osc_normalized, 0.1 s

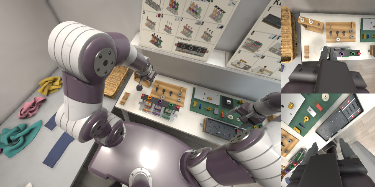R 376 -394 216, 0 1 -100, -53 -85 -1, 74. L 415 130 297, 43 -7 -90, -17 -98 0, 10. Base. Camera 4 23 830, 47 19 -86, 36 -93 0

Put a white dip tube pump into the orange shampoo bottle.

[0.000, 0.000, 0.000, 0.000, 0.000, 0.000, -0.57, -0.058, -0.036, -0.009, 0.012, 0.030, -0.032, 1.00, 0.000, 0.000, 0.000]
